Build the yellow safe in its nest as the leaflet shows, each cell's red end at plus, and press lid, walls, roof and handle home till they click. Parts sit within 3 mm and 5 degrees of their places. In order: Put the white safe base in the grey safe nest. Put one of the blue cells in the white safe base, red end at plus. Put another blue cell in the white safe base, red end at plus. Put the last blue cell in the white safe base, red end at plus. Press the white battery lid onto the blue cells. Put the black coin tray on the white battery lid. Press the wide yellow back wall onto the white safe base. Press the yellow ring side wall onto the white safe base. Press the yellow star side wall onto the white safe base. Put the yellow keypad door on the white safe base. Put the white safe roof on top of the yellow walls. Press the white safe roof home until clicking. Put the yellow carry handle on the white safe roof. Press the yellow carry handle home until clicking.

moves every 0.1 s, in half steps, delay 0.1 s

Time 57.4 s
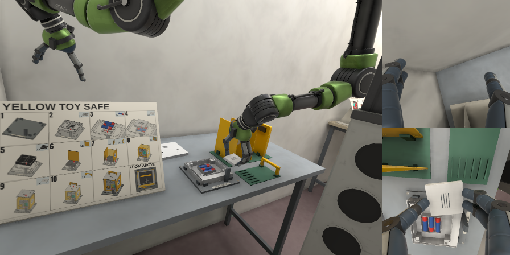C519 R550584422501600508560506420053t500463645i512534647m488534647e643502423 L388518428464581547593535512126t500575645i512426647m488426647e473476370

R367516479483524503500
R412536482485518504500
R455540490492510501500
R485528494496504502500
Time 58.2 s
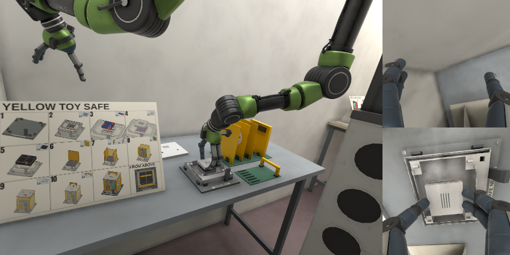C519 R528590418500600499548499412053t500463645i512534647m488534647e616504416 L388518428464581547593535512126t500575645i512426647m488426647e473477370

hold
R502504501
R502508501
R503510500
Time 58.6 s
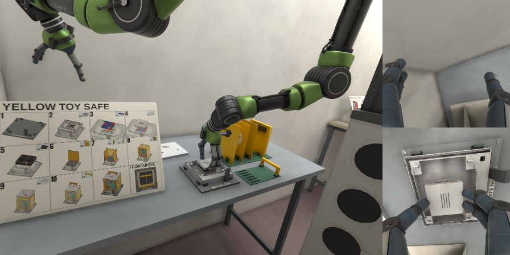C519 R527591418500600499548499412053t500463645i512534647m488534647e616504416 L388518428464581547593535512126t500575645i512426647m488426647e473476370

R503510500
R503510500
R503512500
R503512500498500499500
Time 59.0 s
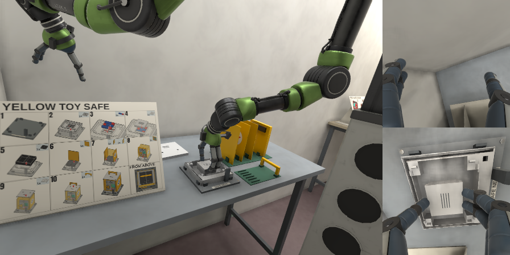C519 R527593418500600499548499412053t500463645i512534647m488534647e615504416 L388518428464581547593535512126t500575645i512426647m488426647e473476370

R503512500
R503510500
R503510500
hold
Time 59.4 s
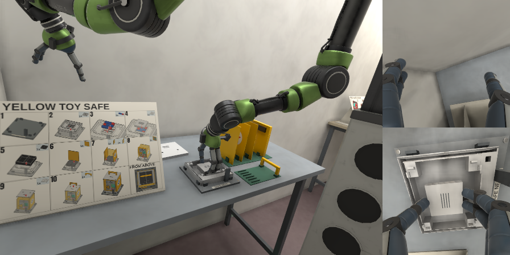C519 R528595418501600498548498412053t500463645i512534647m488534647e614504416 L388518428464581547593535512126t500575645i512426647m488426647e473476370

hold
R503498500
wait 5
R503504500t500514498i500488498m500488498
R503510500t500523495i500481496m500481496
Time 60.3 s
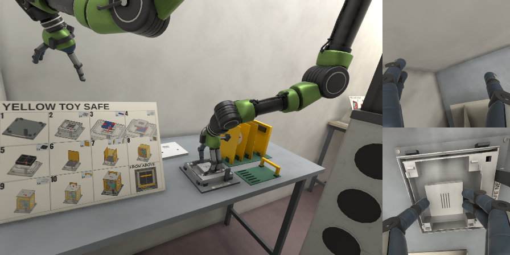C519 R527595418501600498548498412053t500463645i512534647m488534647e614504416 L388518428464581547593535512126t500575645i512426647m488426647e473476370

R503512500t500527493i500478494m500478494
R503514500t500528492i500477494m500477494
hold
hold
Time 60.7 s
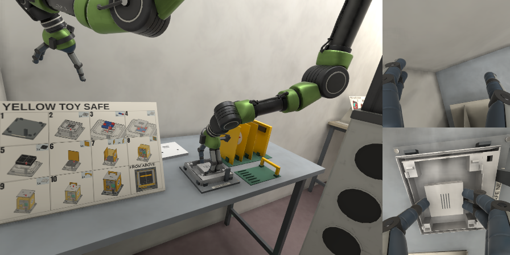C519 R527595418501600498548498412052t500464645i512533646m488533646e614504416 L388518428464581547593535512126t500575645i512426647m488426647e473476370

R503510500
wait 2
R503508500t500514498i500488498m500488498
R503506500t500499500i500499500m500499500
R503502500t500498500i500501500m500501500
R503498500t500497500i500502500m500502500
R503484500i500502500m500502500
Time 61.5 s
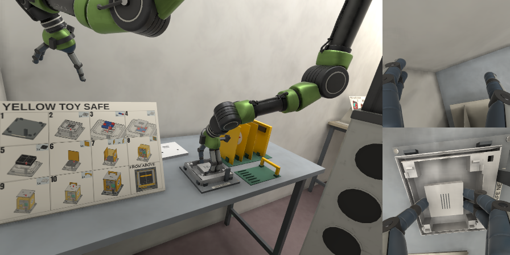C519 R527596418501600498548498412055t500462645i512534646m488534646e613504416 L388518428464581547593535512126t500575645i512426647m488426647e473476370

R503470500
R503470500
Ri500502500m500502500
Rt500501500
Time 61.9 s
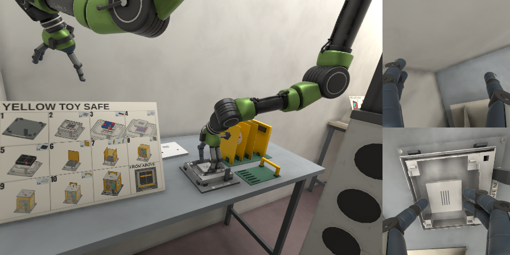C519 R527592418501600498548498412058t500461645i512536646m488536646e615504416 L388518428464581547593535512126t500575645i512426647m488426647e473477370

hold
hold
R504492522501512498500t500492500i500509500m500509500
R504484550503524492500t500483500i500517500m500517500
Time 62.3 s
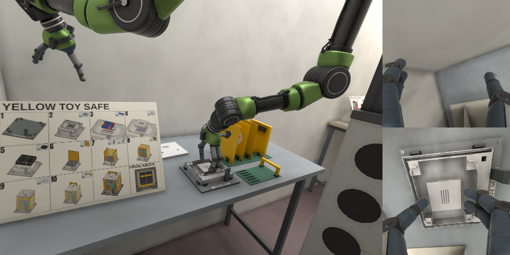C519 R527592419501600498547498412061t500460645i512539646m488539646e615504416 L388518428464581547593535512126t500575645i512426647m488426647e473476370

R505468587505542489500t500476501i500524500m500524500
R507458615506556485500t500473500i500527500m500522500
R509450636507566483500t500482501i500520500m500520500
R512446649506572482500t500489500
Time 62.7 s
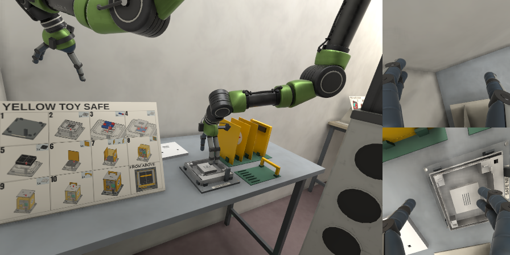C519 R528587433507600500526498403112t500434646i512565647m488562647e612504417 L388518428464581547593535512126t500575645i512426647m488426647e473476370

R518446655503574485500t500496500
R525448658500574490500i500501500
R537458659496574495500
R547466658494572501500
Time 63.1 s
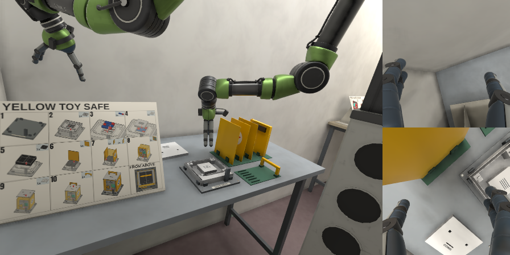C519 R531578458514599495484498401126t500427646i512572647m488572647e603502421 L388518428464581547593535512126t500575645i512426647m488426647e473477370

R562480654496568509500
R575492649497562515500
R591506641500548514500
R603512632504534512500
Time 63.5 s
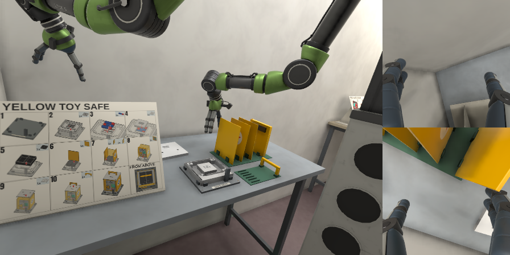C519 R542576487504599487445491417126t500427646i512572647m488572647e601501432 L388518428464581547593535512126t500575645i512426647m488426647e473477370

R614518620507516507500
R621522613511504505500
R626526606513496502500
R629530602514490500500
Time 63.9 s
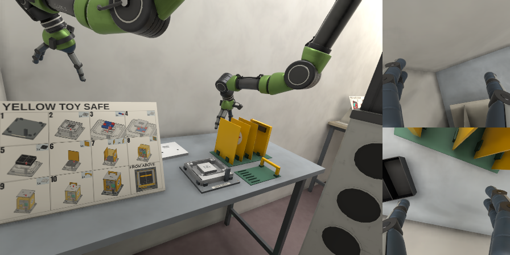C519 R558578504499600490440491421126t500427646i512572647m488572647e605502434 L388518428464581547593535512126t500575645i512426647m488426647e473477370

R626536595516486499500
R616542585516486499500
R588550563513488499500
R555554537
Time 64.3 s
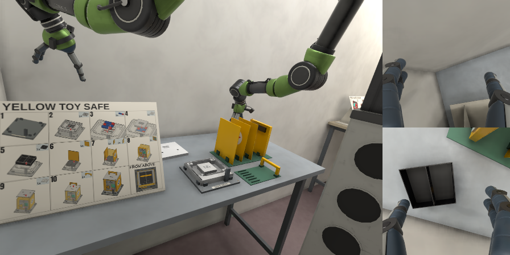C519 R580586522499600498446498416126t500427646i512572647m488572647e611502436 L388518428464581547593535512126t500575645i512426647m488426647e473477370

R526540516
hold
hold
hold
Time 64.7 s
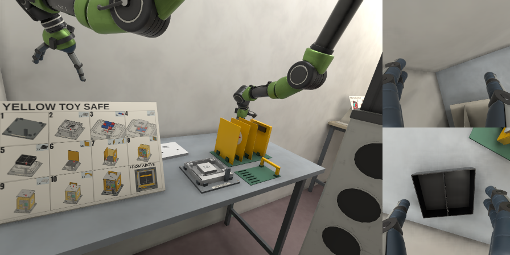C519 R583591524499600499447499415126t500427646i512572647m488572647e611502438 L388518428464581547593535512126t500575645i512426647m488426647e473477370

hold
hold
R502514501t500504500i500495500m500496500
R502528501
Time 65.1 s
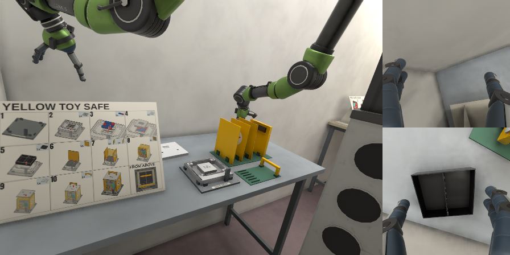C519 R583591524500600500447500415126t500427646i512572647m488572647e611502438 L388518428464581547593535512126t500575645i512426647m488426647e473477370

R502538501t500504500i500495500m500496500
R502538501t500504500i500496500m500496500
R502526501t500504500i500496500m500496500
Rt500504500i500496500m500496500
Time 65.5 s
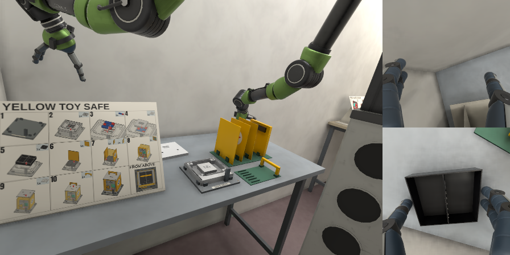C519 R582597524500600500447500415115t500433646i512565647m488566647e610501441 L388518428464581547593535512126t500575645i512426647m488426647e473477370

Rt500504500i500496500m500496500
Rt500504500i500496500m500497500
Rt500504500i500496500m500497500
Rt500499500i500501500m500497500
Rt500500499i500499500m500501500
Rt500505501i500496501m500498501
Rt500510502i500493501m500495501
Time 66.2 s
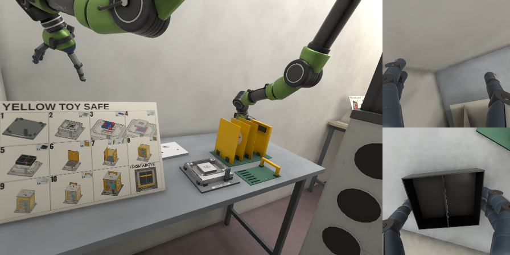C519 R583598524500600500447500415107t500437645i512561647m488561647e609500442 L388518428464581547593535512126t500575645i512426647m488426647e473477370

Rt500511502i500492501m500492501
Ri500491501
Rm500492501
R501486498i500491501
R501466498
R487442491499514504500
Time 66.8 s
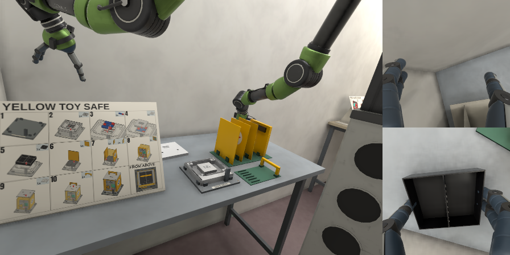C519 R582596524500600500447500415104t500439646i512560647m488561647e609501441 L388518428464581547593535512126t500575645i512426647m488426647e473477370

R466426476497538510500
R436428459496568519500
R412442445495594524500
R393460436496610527500
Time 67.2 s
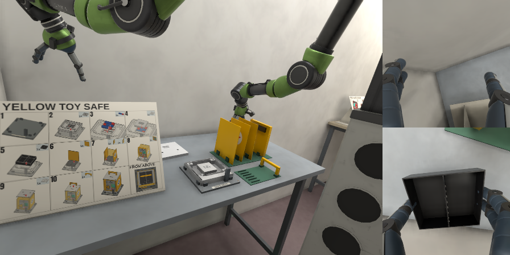C519 R576586520493600500429495430104t500439646i512560647m488560647e610502438 L388518428464581547593535512126t500575645i512426647m488426647e473477370

R384472432497618525500
R382480428495622524500
R378482426497624522500
R380482424497622522500
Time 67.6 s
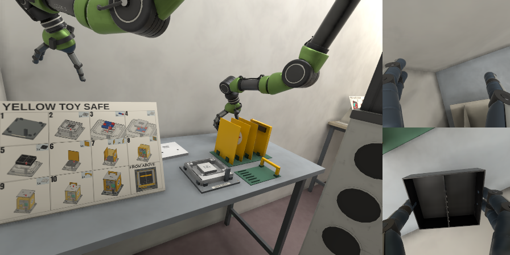C519 R556581509480598509402481490104t500439646i512560647m488560647e605501438 L388518428464581547593535512126t500575645i512426647m488426647e473477370

R379482421497620522500
R384482418497618522500
R389480411497616522500
R401480401496616519500
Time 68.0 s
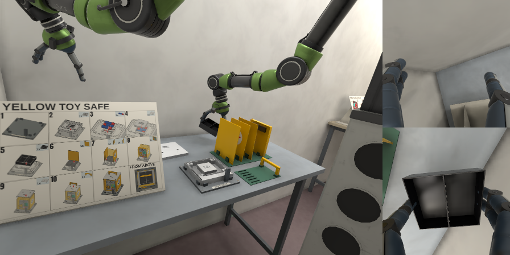C519 R536578496479595523421469553104t500439646i512560647m488560647e598499438 L388518428464581547593535512126t500575645i512426647m488426647e473477370

R417480385494614518500
R442482368490614515500
R465484352486614512500
R489486343483614510500
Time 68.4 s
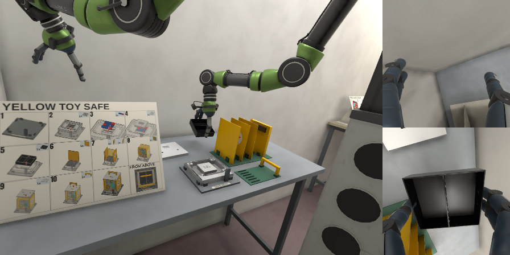C519 R522575478489594532473466590104t500439646i512560647m488560647e597500433 L388518428464581547593535512126t500575645i512426647m488426647e473477370

R505486337481612509500
R515488337477612511500
R521490336474610513500
R524498338472606515500
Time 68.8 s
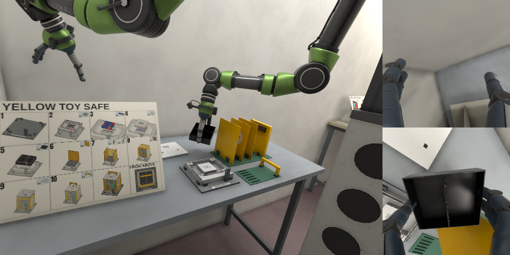C519 R523573448504597524542477588104t500439646i512560647m488560647e610504422 L388518428464581547593535512126t500575645i512426647m488426647e473477370

R526508339468602517500
R524528355470588518500
R521554385474568516500
R516570423480544511500
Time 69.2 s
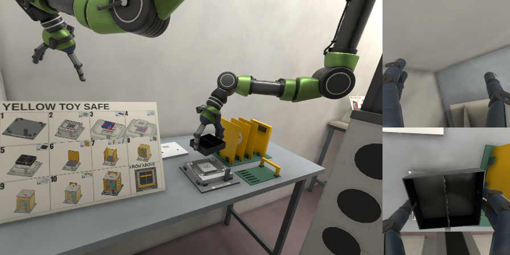C519 R526575425504600507579492560104t500439646i512560647m488560647e621505417 L388518428464581547593535512126t500575645i512426647m488426647e473476370

R509574460488524506500
R506558485
R502534497
hold
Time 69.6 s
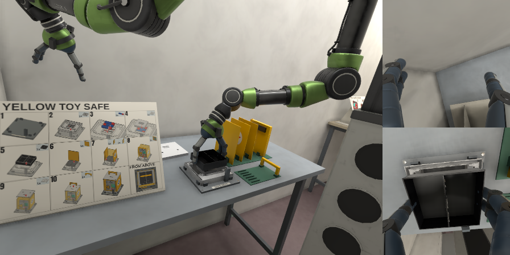C519 R528586418502600500588498548104t500439646i512560647m488560647e625504417 L388518428464581547593535512126t500575645i512426647m488426647e473476370

hold
hold
hold
R503504500
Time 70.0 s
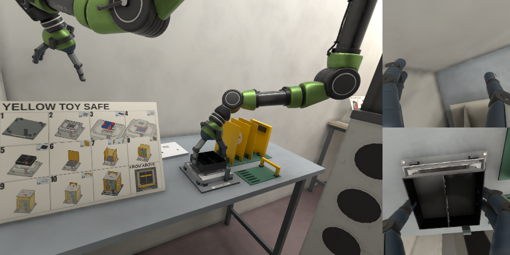C519 R528587418501600500588499548104t500439646i512560647m488560647e624504417 L388518428464581547593535512126t500575645i512426647m488426647e473476370

R503508500
R503510500
R503510500
R503510500
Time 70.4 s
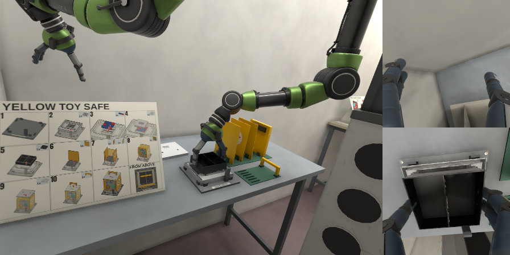C519 R528589418501600500588499548104t500439646i512560647m488560647e624505417 L388518428464581547593535512126t500575645i512426647m488426647e473476370

R503512500
R503512500
R503512500
hold
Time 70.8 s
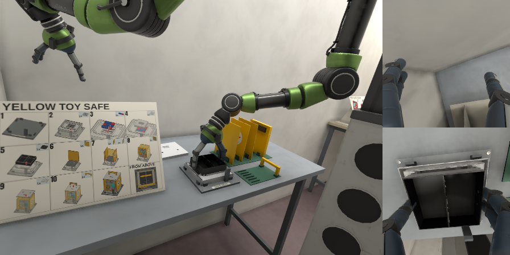C519 R528591418501600500588499548104t500439646i512560647m488561647e623505417 L388518428464581547593535512126t500575645i512426647m488426647e473476370

R503498500
hold
hold
hold
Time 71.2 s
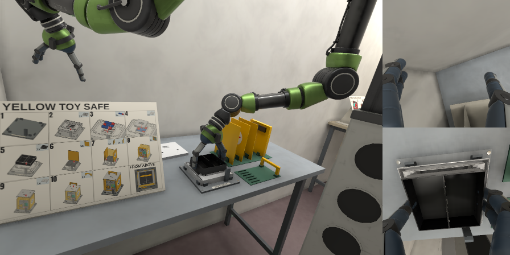C519 R528591418501600500588499548104t500440646i512560647m488560647e623505417 L388518428464581547593535512126t500575645i512426647m488426647e473476370

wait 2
R503500500t500506501i500494501m500495501
Rt500502500i500498500m500498500
Rt500499500i500501500m500501500
R503494500t500498500i500502500m500502500
R503476500t500497500i500504500m500504500
R503458500t500496500i500504500m500504500
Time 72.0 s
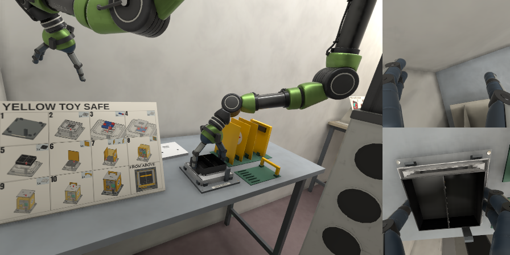C519 R528591418501600500588499548107t500438646i512562647m488562647e623505417 L388518428464581547593535512126t500575645i512426647m488426647e473476370

R503462500i500504500
R503476500t500497500
Rt500498500m500501500
hold
